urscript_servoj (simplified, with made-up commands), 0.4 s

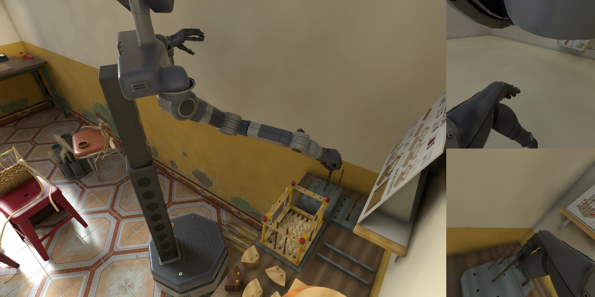R joints -20 51 75 67 -13 -43 -43, 664 -352 212, 28 -2 -96, 92 -28 27, 0, tips 16 42 122, 16 60 126, 5 51 122, -10 41 66, -21 39 59. L joints 91 33 6 135 118 -94 -40, 280 318 601, 89 -2 -45, -35 58 -73, 96, tips 15 12 123, 21 -106 124, 4 -106 125, -13 -107 122, -28 -104 102. Torso joints 763. Base. Camera -6 -992 980, 23 76 -62, 95 -32 -5
right: servoj([-0.3480, 0.8820, 1.3175, 1.1689, -0.2223, -0.7496, -0.7504])
right: rq_move(255)
right: set_thumb([0.016, 0.042, 0.122])
right: set_index([0.016, 0.060, 0.126])
right: set_middle([0.005, 0.051, 0.122])
right: set_ring([-0.010, 0.041, 0.066])
right: set_little([-0.021, 0.039, 0.059])
left: servoj([1.5956, 0.5796, 0.1051, 2.3498, 2.0584, -1.6370, -0.7068])
left: rq_move(0)
left: set_thumb([0.015, 0.012, 0.123])
left: set_index([0.021, -0.106, 0.124])
left: set_middle([0.004, -0.106, 0.125])
left: set_ring([-0.013, -0.107, 0.122])
left: set_little([-0.028, -0.104, 0.102])
set_torso([0.763])
set_base([0.000, 0.000, 0.0000])

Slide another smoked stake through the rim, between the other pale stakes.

right: servoj([-0.3740, 1.0079, 1.3010, 1.3068, -0.3567, -0.9159, -0.7156])
right: set_thumb([0.016, 0.045, 0.121])
right: set_index([0.016, 0.057, 0.126])
right: set_middle([0.005, 0.050, 0.122])
right: set_ring([-0.010, 0.040, 0.066])
left: servoj([1.5956, 0.5765, 0.1054, 2.3502, 2.0586, -1.6384, -0.7093])
set_base([0.000, 0.000, 0.0001])
